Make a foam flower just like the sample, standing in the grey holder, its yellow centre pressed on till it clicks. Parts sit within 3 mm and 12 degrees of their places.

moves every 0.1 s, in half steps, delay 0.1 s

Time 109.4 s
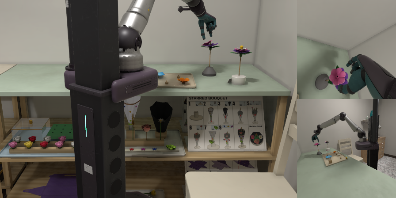C518 R582556716523597492562491578044t515506625i515587626m506543574r490540566l478539560e507482627

R483504507493532470500
R483506507493532470500
R483506507493532470500
R483508507494528473500
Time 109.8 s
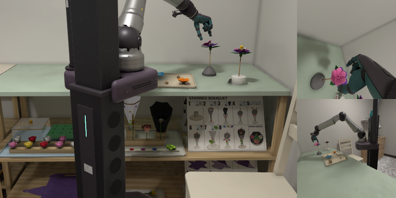C518 R579557718536592483573483566044t515506625i515587626m506543574r490540566l478539560e493486636

R486510506495524477500
hold
R496502499498508493500
hold
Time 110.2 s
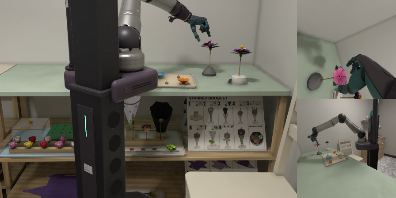C518 R577558719544586475579476557044t515506625i515587626m506543574r490540566l478539560e484494644

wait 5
R501498496
hold
hold
R504506495502500501500
R507514492503500503500
R512522489
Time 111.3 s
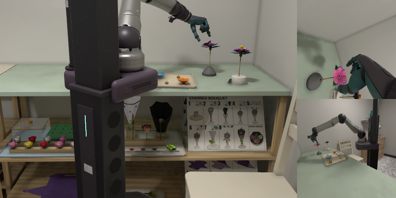C518 R577558718544586475579476557044t515506625i515587626m506543574r490540566l478539560e483495644

R514526490503498503500
R514526490
R511522491
R509516492
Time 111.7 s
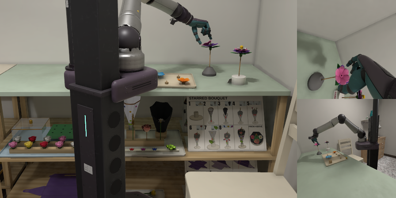C518 R579563717543587476579476557044t515506625i515587626m506543574r490540566l478539560e484496645

R506512494
hold
hold
hold
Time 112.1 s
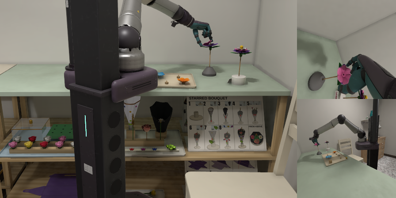C518 R581565717543587477579476557044t515506625i515587626m506543574r490540566l478539560e485496645

hold
Rt500509500i500496500
hold
Ri500496500
Rt500502500i500496500
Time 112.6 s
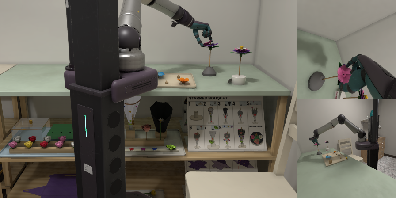C518 R581565717543587477579476557035t515513625i515583626m506543574r490540566l478539560e485497645

Rt500498500i500499500
Rm500500499r500500499l501500499
Rt500500499i500499500m500500498r500501498
hold
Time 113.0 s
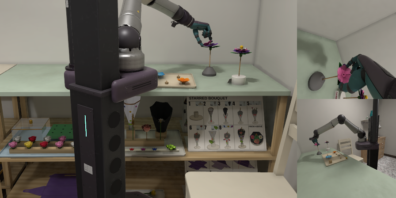C518 R581565717543587477579476557036t515512625i515582626m506543574r490540566l479539559e485496645

Rl500500499
Rt500501500i500498500m500500499
hold
hold
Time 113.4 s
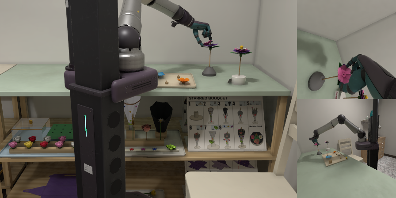C518 R581565717543587477579476557036t515512624i515582626m506543572r490541564l479539558e485496645

Rt500502500
hold
Rt500501500i500499500
Rt500499500i501500500
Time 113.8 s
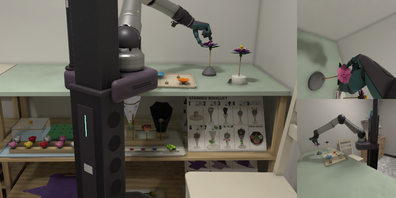C518 R581565717543587477579476557035t515512624i515582626m506543572r490541564l479539558e485496645

Rt500497500i500502500
Rt500495500i500504500
Rt500496500
Rm500500501r500500501l500500501
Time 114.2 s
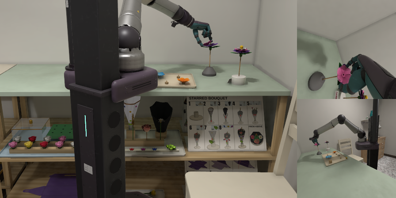C518 R581565717543587477579476557040t515509624i515584626m506543572r490541564l479539558e485496645

Rm500500502
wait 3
R501498496499502502500
R501500496
R503500497499502504500r500500501
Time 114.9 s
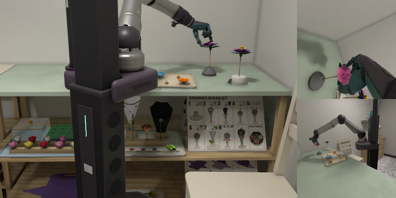C518 R581565716543587476579477556042t515507624i515585626m506543574r490541565l479539559e485497645

hold
hold
hold
Rt500505500i500496500
hold
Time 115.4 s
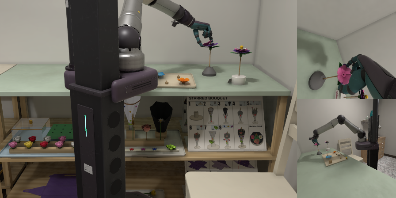C518 R581566716541588476580478556042t515507624i515585626m506543574r491541566l479539559e486497645

Rt500505500i500496500
Rt500504500i500496500
Rt500501500i500499500r500500499
Ri500499500m500500499
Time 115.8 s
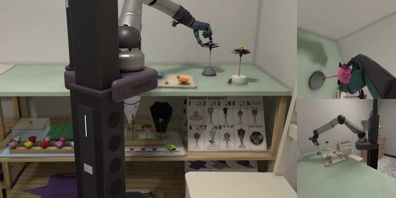C518 R581566716541588476580478556035t515512624i515581626m506543574r491541566l479539559e486497645

Rt500501500i500499500r500500498l500500499
hold
Ri500498500m500500499
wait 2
Rt500502500
R499496497
R494488498
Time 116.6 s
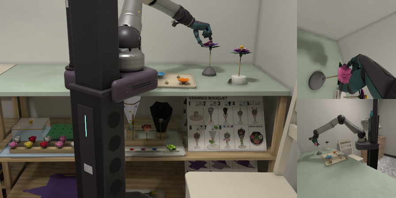C518 R581566716541588476580478556035t515512624i515581626m506543572r491541564l479539558e486497645

R494478500499498502500
R493468502501494504500
R504464499503486511500
R520464496506478521500
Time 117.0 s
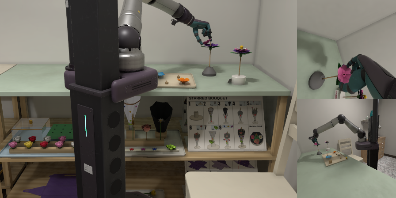C518 R580563717541588476579479557035t515513624i515581626m506543572r491541564l479539558e486495644

R534468492508472526500
R543474491510468528500
R542480493510468528500
R544484493510466528500
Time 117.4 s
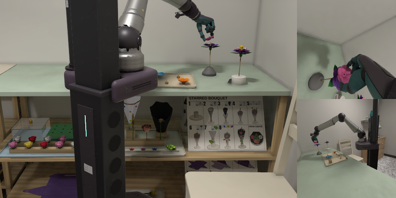C518 R584558717532593484573487567034t515513624i515581626m506543572r491541564l479539558e497488637

R544488493509466530500
R546492494511466531500
R547496496511468531500
R551500498512468529500
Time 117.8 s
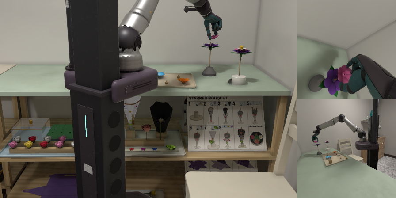C518 R590557717518598493561494579034t515513624i515580626m506543572r491541564l479539558e515486627

R549502497510472526500
R543502497508478521500
R530502497506486514500
R516502497502492507500
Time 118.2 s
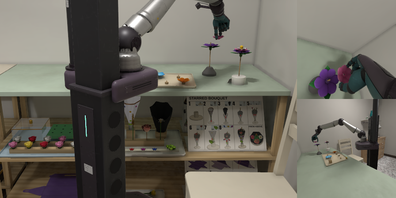C518 R598557717504600500547498588034t515513624i515580626m506543572r491541564l479539558e530494622

R505500497
hold
hold
hold
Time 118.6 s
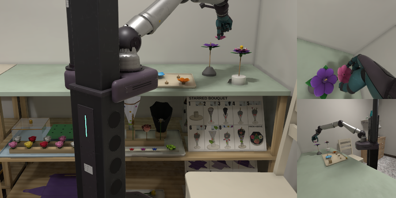C518 R600557717501600501544499590034t515513624i515580626m506543572r491541564l479539558e534498622

R487500494
R472500489
R454498485
R442498483
R442502485
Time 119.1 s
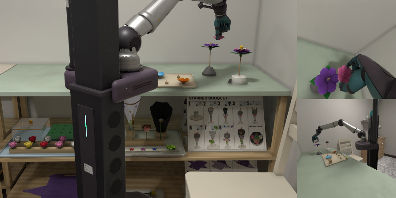C518 R597558716501600501544499590034t515513624i515580626m506543572r491541564l479539558e532494620

R450506486
R463508490
R475510492
R487508496
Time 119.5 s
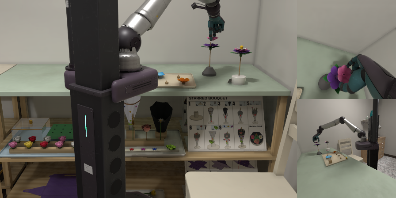C518 R588558714501600501544499590034t515513624i515580626m506543572r491541564l479539558e527487618

R493508496
hold
R499502497
hold
